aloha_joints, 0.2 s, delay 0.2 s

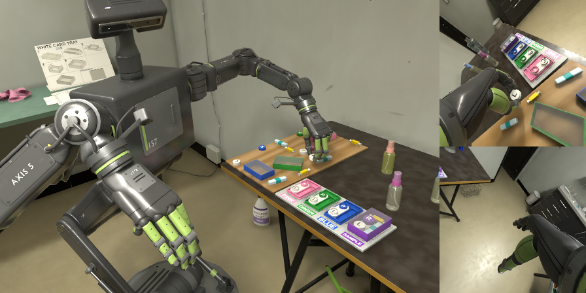R joints 47 75 -12 131 78 -98 43, 380 -327 249, 0 0 -100, 100 0 0, 96, tips 15 -12 123, 21 106 124, 4 106 125, -13 107 122, -28 104 102. L joints 88 90 -98 116 92 -45 -11, 403 355 77, 0 1 -100, -82 57 1, 21, tips 15 -30 124, 24 -66 125, 6 -66 125, -10 -42 56, -22 -42 51. Torso joints 300. Base. Camera 709 -628 620, -51 74 -44, 84 53 -8
[1.537, 1.573, -1.710, 2.033, 1.603, -0.788, -0.199, 0.22, 0.015, -0.030, 0.124, 0.024, -0.066, 0.125, 0.006, -0.066, 0.125, -0.010, -0.042, 0.056, -0.022, -0.042, 0.051, 0.817, 1.310, -0.211, 2.278, 1.353, -1.712, 0.743, 1.00, 0.015, -0.012, 0.123, 0.021, 0.106, 0.124, 0.004, 0.106, 0.125, -0.013, 0.107, 0.122, -0.028, 0.104, 0.102, 0.300, 0.000, 0.000, 0.000]

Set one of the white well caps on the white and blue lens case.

[1.566, 1.219, -1.748, 2.104, 1.008, -0.941, 0.846, 0.07, 0.016, -0.041, 0.121, 0.023, -0.061, 0.124, 0.006, -0.062, 0.123, -0.011, -0.042, 0.057, -0.022, -0.042, 0.051, 0.812, 1.308, -0.208, 2.278, 1.352, -1.712, 0.742, 1.00, 0.015, -0.012, 0.123, 0.021, 0.106, 0.124, 0.004, 0.106, 0.125, -0.013, 0.107, 0.122, -0.028, 0.104, 0.102, 0.300, 0.000, 0.000, 0.000]
